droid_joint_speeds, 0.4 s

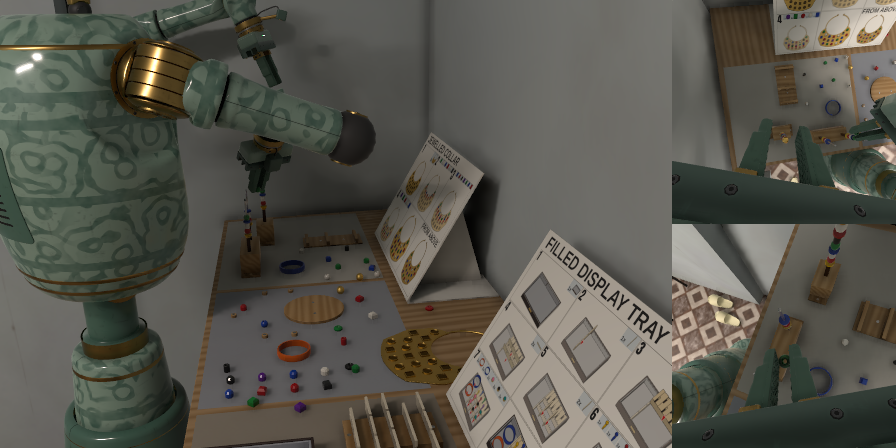R joints 67 30 -80 113 -132 77 -24, 387 6 199, 7 49 -87, 99 -14 0, 13. L joints 100 32 -79 81 -113 100 -41, 557 124 408, 19 -34 -92, -86 -50 0, 26. Torso joints 454. Base. Camera -505 -1141 591, 67 67 -32, 70 -71 -4

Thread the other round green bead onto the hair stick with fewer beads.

[0.04, -0.25, -0.02, -0.24, 0.04, 0.00, -0.06, 0.91, 0.00, 0.00, 0.00, 0.00, 0.00, 0.00, 0.00, 0.76, 0.000, 0.000, 0.000, 0.000]
